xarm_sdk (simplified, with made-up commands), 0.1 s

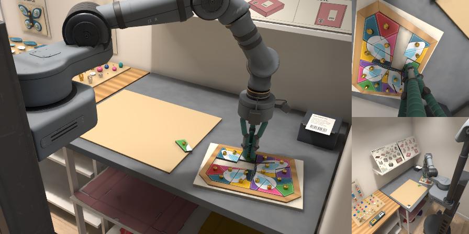R 507 -340 38, 1 0 -100, 21 98 0, 11. Base. Camera -350 -589 666, 74 45 -50, 52 -85 1
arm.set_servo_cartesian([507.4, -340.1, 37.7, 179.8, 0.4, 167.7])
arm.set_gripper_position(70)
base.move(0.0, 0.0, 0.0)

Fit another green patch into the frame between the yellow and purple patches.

arm.set_servo_cartesian([509.3, -339.8, 36.6, 179.9, 0.5, 167.7])
arm.set_gripper_position(0)
